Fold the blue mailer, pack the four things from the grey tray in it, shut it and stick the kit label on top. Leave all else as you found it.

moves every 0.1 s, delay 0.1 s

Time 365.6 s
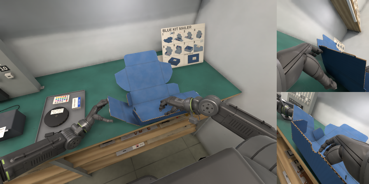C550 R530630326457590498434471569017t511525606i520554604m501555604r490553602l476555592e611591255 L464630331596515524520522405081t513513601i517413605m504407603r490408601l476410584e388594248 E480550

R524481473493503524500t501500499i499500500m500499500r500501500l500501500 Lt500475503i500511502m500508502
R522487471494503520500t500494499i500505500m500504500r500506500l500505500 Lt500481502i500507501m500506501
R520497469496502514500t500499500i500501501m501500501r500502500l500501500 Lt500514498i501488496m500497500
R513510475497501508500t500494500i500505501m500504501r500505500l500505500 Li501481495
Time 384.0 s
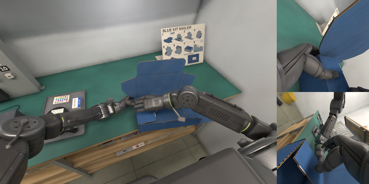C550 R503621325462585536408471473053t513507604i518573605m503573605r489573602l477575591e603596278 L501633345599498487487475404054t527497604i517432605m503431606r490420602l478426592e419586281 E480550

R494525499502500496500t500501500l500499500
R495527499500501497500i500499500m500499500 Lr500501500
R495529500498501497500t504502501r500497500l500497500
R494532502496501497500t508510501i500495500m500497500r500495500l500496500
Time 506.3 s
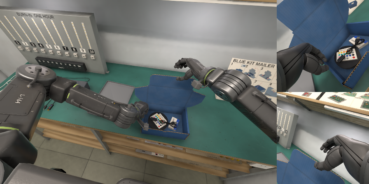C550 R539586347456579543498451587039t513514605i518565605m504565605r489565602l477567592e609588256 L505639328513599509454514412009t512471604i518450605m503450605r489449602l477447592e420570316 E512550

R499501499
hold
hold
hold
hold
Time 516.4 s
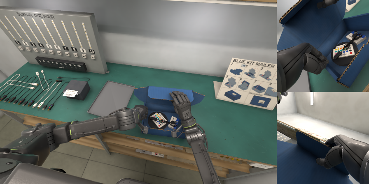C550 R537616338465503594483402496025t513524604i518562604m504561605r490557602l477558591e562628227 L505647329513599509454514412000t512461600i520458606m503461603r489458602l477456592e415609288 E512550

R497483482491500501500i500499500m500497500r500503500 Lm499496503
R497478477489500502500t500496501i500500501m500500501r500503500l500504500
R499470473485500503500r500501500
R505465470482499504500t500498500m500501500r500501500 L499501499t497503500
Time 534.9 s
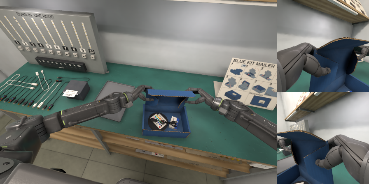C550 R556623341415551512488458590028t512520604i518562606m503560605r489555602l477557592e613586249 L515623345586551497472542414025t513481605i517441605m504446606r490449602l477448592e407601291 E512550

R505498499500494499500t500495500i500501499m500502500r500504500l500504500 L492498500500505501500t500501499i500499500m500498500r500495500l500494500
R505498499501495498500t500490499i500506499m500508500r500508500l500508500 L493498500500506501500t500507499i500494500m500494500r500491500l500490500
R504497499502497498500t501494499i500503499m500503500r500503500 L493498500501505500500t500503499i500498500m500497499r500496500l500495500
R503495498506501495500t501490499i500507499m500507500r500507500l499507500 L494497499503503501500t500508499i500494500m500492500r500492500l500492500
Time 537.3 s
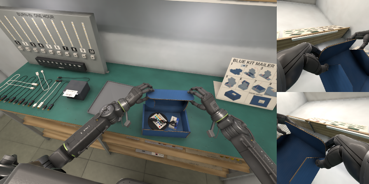C550 R559616337449545573475411538034t513521604i517566606m503569605r489571603l477571593e601609225 L511616341579544543468589468023t514468602i517434606m504433605r490427602l477427592e417622263 E512550

Ri500497500m500496501r500491499l499493499 Lt499508502i500506499m500505500r500514500l500512499
Ri500498500 Lt499508502
Rr500497500l500497500 Lt499507502i500503500m500503500r500502499
R498500501t500499500m500498500 Lt500505501r500503499
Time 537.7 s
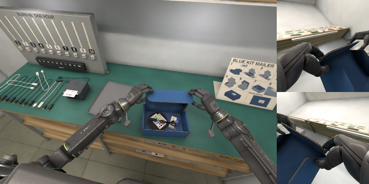C550 R559615337449545573475411538030t513519604i517562605m503562605r489558602l477559592e601609226 L511615341579543543468589469023t513474603i518440605m504438605r489440603l477442591e418622263 E512550

Lt500504501i500502500m500502500
Rt500498500 Lr500502499
R498500500 Lt500503500
hold
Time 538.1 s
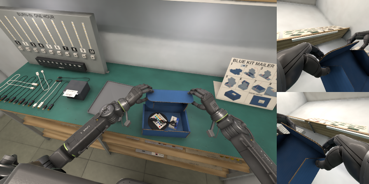C550 R559615337449545573475411538030t512519604i517561605m503561605r489556602l477557592e601609226 L511616341579543543468589469028t513479604i518439606m504438606r489439603l477443591e418622263 E512550

Ri500499500 Lt500502500r500501500
hold
Li499502499
R498501498502499499500t501499501i500500501m500501500r500501500l500501500 L499502498501500500500t500502501i499501500m499502500r501500500l499500501
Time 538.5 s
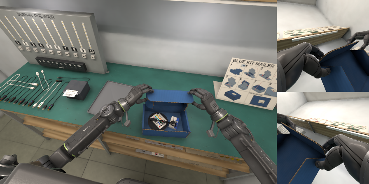C550 R559615337449545573475411538031t512517604i517561605m503561605r489556602l477557592e601609226 L511616341579543543468589469030t513481604i518439606m504438606r489439603l477443591e418622263 E512550

R497504493506498498500t501493501i500506501m500506500r500508501l499507501 L497505493505501500500t500507501i500496500m499496500r500495500l500495501
R496508487510496497500t501496500i500503500m500503500r500508500l500508500 L495508486510502501500t500514501i500488501m500489500r501492500l499483500
R496512480515495496500t500491500i500508500m500508500r500514499l500514500 L494511479515504502500t500516500i500486500m500487499r500487500l499480499
R497515476519493496500t500487499i500512499m500512499r500515499l500515498 L494514475519505502500t500513499i500489499m500489499r500488499l500486498
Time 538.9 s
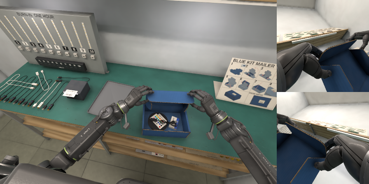C550 R558617334448541575472409530041t512513605i517567606m503566606r489563603l477565592e599611224 L510617339579541545467591475048t512490605i518430606m503430606r490432603l476432592e420623259 E512550

R497517474521492496500t501485499i501513499m500514499r500513500l500512498 L495515474521506501500t500506499i500495499m500494499l501495499
R498517475521493496500t501487499i501510499l500506498 L496516476521506500500m500498500l501498499
R499515479518494497500t501494500m500503500 L497514480518506500500l500498499
R499511484513495498500t500501500i500499500m500499500 L498510485513504500500m500501500
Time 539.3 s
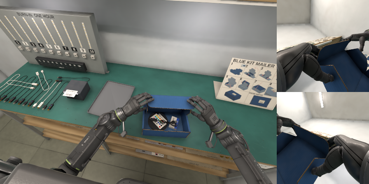C550 R557621327444526578466406507071t512497604i518582605m503580605r489578603l477579590e593615221 L509622331582531548465594499066t512499604i517420605m503422605r489422602l477423591e425626249 E512550

Rt500504501i500496501 L498506491i500503500
Li500504500
Rt500503500i500497500 L499501498501501500500
R499500499i500499500
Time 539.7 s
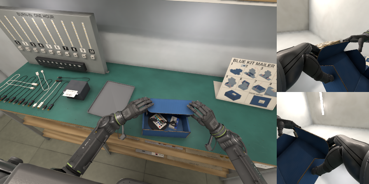C550 R557624324441521578465407498068t512499604i518580605m503579605r489578603l477579590e591617221 L508624328583527549465593508065t512499604i517421605m503422605r489422602l477424591e428627247 E512550

Rt501508501i500497501m500497501r500496500l500496501 L499500499i501504501
R499500499501500499500t501512501i500495501m500496500
R499502497503501499500t501508501i500496500m500498500 L499502496503501501500
R499505494507502499500i500496500m500498500r500497500l499502499 L499505494506502501500
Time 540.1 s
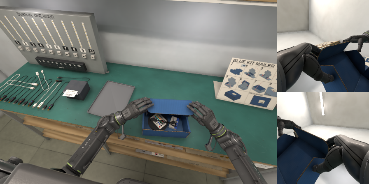C550 R557624324441520578464407497057t513507605i518578606m503576605r489575603l478573592e591617221 L508624328583527548465593508064t512499604i518422605m503422605r489422602l477423591e427627247 E512550

R499510490511502498500t500499500i500498500r500499500l499503499 L498510490510504502500m500499500
R499514487515503497500t500496500i500499500m500501500r500502500l499504499 L497514487513505502500
R499517486518503497500t500493499i500501500m500503500r500505500l500506498 L497516486514506503500
R499518486519503497500t500493499m500504500r500505500l499507498 L497517487515507503500
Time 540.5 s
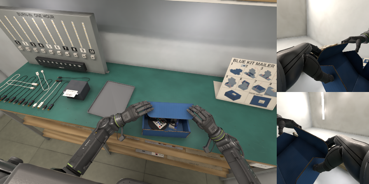C550 R557627321444512582462409487058t513506605i518577605m503575605r489575603l477574592e588619221 L508627325585523548464591520065t512499604i518422605m503422605r489422602l477423591e428627247 E512550

R498517488517502497500 L498515489513506503500
R498514491513502497500t500498500m500501500 L498513492510505503500
R499508494509501498500 L498508494507503502500
R499504497
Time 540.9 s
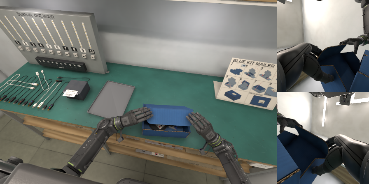C550 R557632317446498584458414472066t512500604i518579605m503579605r489578603l477579590e583622222 L507632322587519545463586535065t512499604i518422605m503422605r489422602l477423591e428627248 E512550

L499501498501501501500i500503500
hold
hold
Ri499499500
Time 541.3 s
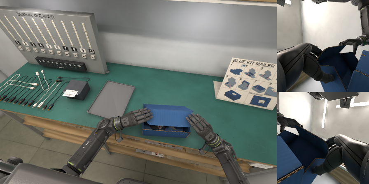C550 R557632317446496584458415469066t512500604i518579605m503579605r489578603l477579590e582622223 L507632321587519545463585537065t512499604i518422605m503422605r489422602l477423591e428627248 E512550

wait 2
R500499499
Ri500499500
hold
R500500499
Ri501499500
Li499503500
hold
L495498500t500503500i499500501m500498500r500497500l499495498e501500498
L483493502i500499501
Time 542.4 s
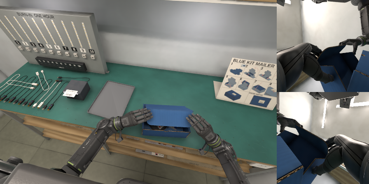C550 R557632317446496584458415469066t512500604i518579605m503579605r489578603l477579590e582622223 L507632321587519545463585537065t512499604i517422605m503422605r489422602l477423591e428627248 E512550

L473488502498499500500t500503500i500498501m500497500r500497500
L470484502493498500500i500498500l500497499
L475485501488495501500i500498499
L485487499483494501500l500498499
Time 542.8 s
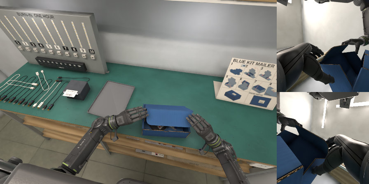C550 R557632317446496584458415469067t512500604i518579605m503579605r489578603l477579590e582622223 L501629322587521545462586534071t512503604i517420606m503419605r489418602l477419590e424626247 E512550

L493490498480492501500
Ri500497500 L498491497478492501500
Rt501501500 L500492497477491501500t500501500i500499500r500499500
Ri500497501 L500492498477491501500
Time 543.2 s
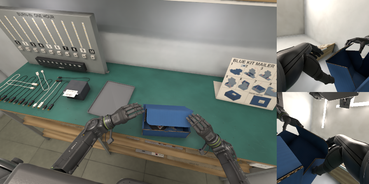C550 R557632317446496584458415469067t512500604i518579605m503579605r489578603l477579590e582622223 L497626322583532546458590512072t512503604i517419605m503418605r489418602l477418589e417624242 E512550

Rt501500500 L500492498477492501500
L500492498477492502500
L500492497477492502500m500499500
Ri500496500 L501492498477492502500
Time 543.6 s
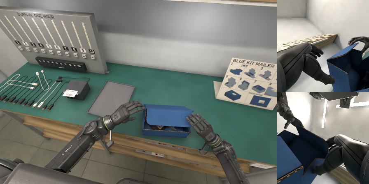C550 R557632317446496584458415469066t512500604i517579605m503579605r489578603l477579590e582622223 L497624322578546543456589484073t512504604i517418605m503418605r489417602l477417589e409620242 E512550

L501492498477492501500
L501492498477491501500
L500492498477491501500
L499493498477491502500
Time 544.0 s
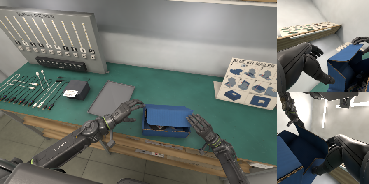C550 R557632317446496584458415469066t512500604i517579605m503579605r489578603l477579590e582622223 L498622321573558536457580458073t512504604i517418605m503418605r489417602l477417589e397611252 E512550

Ri501496501 L498494499477491503500i500499500r500499500l500499500
Rt500501500 L498494499477492503500
L498494499477492503500
L499494498477492502500
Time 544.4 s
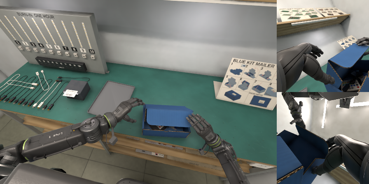C550 R557632317446496584458415469066t512500604i518579605m503579605r489578603l477579590e582622223 L498620321569568527461565434074t512504604i517417605m503417605r489417602l477417588e389599268 E512550

L503494498478491503500t501501500i500499500m500499500r500499500
L512494497480490505500l500498499e512499528
L525494494486490508500t500503500i500498500m500497500r500497500l500497498e531516530
Rt501500500 L544496490496489512500e556538531
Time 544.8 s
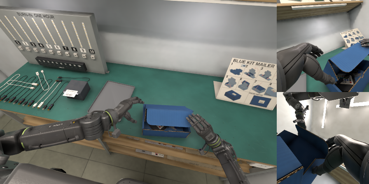C550 R558632317446496584458415469066t512500604i518579606m503579605r489578603l477579590e582622223 L498619320564575515468545417075t513505604i517416605m503417605r489416602l477417589e389594276 E512550

L558498487505489515500t500503500i500498500m500497500l499497499e581553528
L567498485510489517500t500502500i500498500m500497500r500498500
Ri501496500 L571497485513489518500t500502499i500497499m500497500r500497500l499496498e612559498
L571497485513489518500t500502499m500497500e620561458
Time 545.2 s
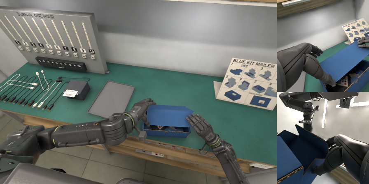C550 R557632317446496584458415469066t512500604i518579606m503579605r489578603l477579590e582622223 L514619317550583523472540413081t512508604i517413605m503413605r489413602l476415587e411609285 E512550

L563501486512490516500r500498500l500498499e611551435
Ri500496500 L546511490509492512500t500502500e580533436
L528520496506494508500e546517450
L513525501e520509462
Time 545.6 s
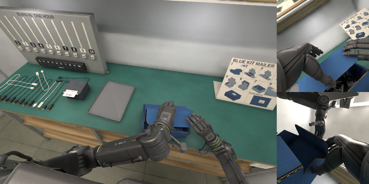C550 R557632317446496584458415469066t513500604i518578605m503579605r489578603l477579590e581622223 L534619313532587538473547416081t512510603i517414605m503411605r489410602l476412586e446625271 E512550

L504524503e507506471
L499517503e501504481
hold
Ri499497501 Li501497499
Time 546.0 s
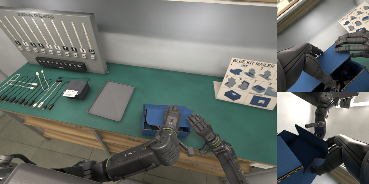C550 R557633317446496584458415469066t513500604i518578605m503579605r489578603l477579590e582622223 L538626314528587542474548416081t512511603i517413605m503410605r489410602l476412586e451628260 E512550

Rt500501500
hold
R500499500 Li500499500
R510495499i500497500
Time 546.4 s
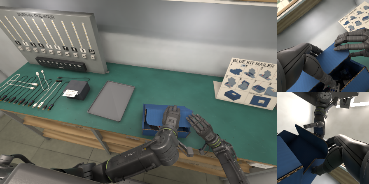C550 R557632317446496584458415469065t513500604i517578605m503579605r489578603l477579590e582622223 L538627314528586542474549417081t512511603i518410604m503410605r489410602l476412586e451628260 E512550

R524489498t500501500i500499500m500499500l501500500 L499500499
R533485498496502500500i500498500r500499500l501500500
R535485497491505502500t500502500i500499500m500498500l500499501
R527488497485508503500t500505500i500498500m500499500r500498500 Li500502501
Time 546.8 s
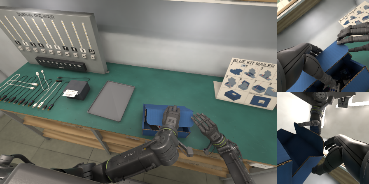C550 R563630317447497585458415470064t513501604i517577605m503578605r489578603l477579590e585620222 L538627314528587542474548416081t512511603i518409603m503410605r489410602l476412586e451628259 E512550

R517491498482510505500t500513500i500495500m500497500r500496500l499497501 Li500502501
R509494499480511505500t500502500i500499500m500499500r500500499
R505496500479512505500t500504500i500498500m500498500r500496500l500497501 Li500503501
R504497500479512505500t500497500i500498500m500496500
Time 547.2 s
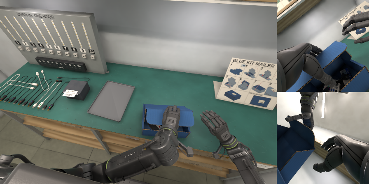C550 R571627316455511589460409491053t513509604i517574605m503576605r489575602l477576591e589617214 L538627314528587542474548416081t512511603i518409603m503410605r489410602l476412586e451628259 E512550

R503497500478512506500t500501500i500499500m500498500r500498500l500497500 Li500503501
R503497500478511506500r500497500 Li500503501
R503497500479511506500t500510500i500496500m500499500r500496500l500497500
R503497500479511505500t500502500i500496500m500496500 Li500503501
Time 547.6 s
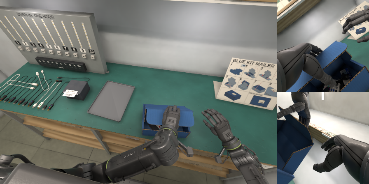C550 R573627317465531589466408519052t513508604i517573605m503573605r489573602l477572592e591614205 L538627314528587542474548416081t512511603i518410604m503410605r489410602l476412586e451628259 E512550

R503497500479512505500t500508499i500495500m500497500r500496500l500497500 Li500503501
R503496501479512505500t500499500i500499500m500499500r500499500l500499500
R504497501479512505500t500501500i500496500m500495500r500496500l500497500 Li500503501
R504497501478511505500
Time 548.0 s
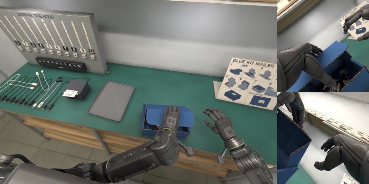C550 R575627317474550583476414545041t513515604i517568605m503570605r489568602l477569592e595609200 L538627314528587542474548416081t512511603i518410604m503410605r489410602l476412586e451628259 E512550

R504497501478511505500t500502500i500495500m500495500r500496500l500496500 Li500504501
R504497501478511505500i500498500m500499500
R504497502479512505500t501513498i500494499m500497499r500496500l500496500
R504497502479512505500t500502500i500497500m500496500
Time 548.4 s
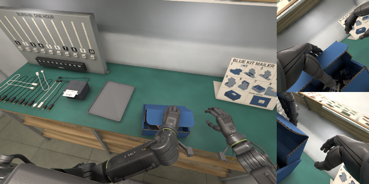C550 R577627318480568571488427567036t513515604i517564605m503565605r489564602l477566592e603602200 L538627314528587542474548416081t512511603i518411604m503410605r489410602l476412586e451628259 E512550

R504497503478511505500t500508499i500494500m500497500r500496500l500496500e527473520
R503498504478510505500t499497501i500500501m500500501r500498500l500499500e528470527 Li500502501
R501500507477508505500t499500501i500497500m500495500r500497500l500497500e526472533
R496505516478503505500t500500501r500497500l500497500e521478543 Li499502500
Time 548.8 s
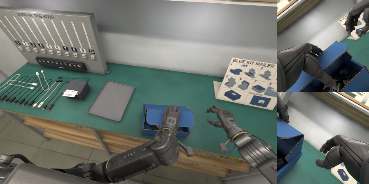C550 R578627318483582555502445583025t513522604i517559605m503562605r489560602l477562592e611594206 L538627314528587542474548416081t512511603i518411604m503410605r489410602l476412586e451628259 E512550

R490510526479496505500t500503500i500495500m500495500r500496500l500495500e515485553 Li499503501
R485514535480489505500t500504500m500495500r500496500l500496500e508492560 Li499504501
R481516541482485506500t501511497i500494498m500498499r500495500l500495500e500497564 Li500504501
R478517544483483507500t500501500i500498500m500499500r500498500l500499500 Li500505501
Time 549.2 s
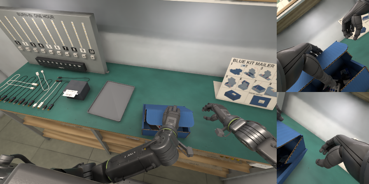C550 R576631325477592533504467594020t513523605i517555606m503556605r489556602l477557592e616589221 L538627314528587542474548416081t512511603i517411604m503410605r489410602l476412586e450628259 E512550

R476517545484482507500t500503500i500496500m500495500r500496500l500496500 Li500505501
R475517546485482507500m500496501r500496500l500496500 Li500505501
R474517547485481507500t500503500i500495500m500495500r500495500l500495500 Li500505502
R474518547485481507500t500503500m500495500r500496500l500496500 Li500506502
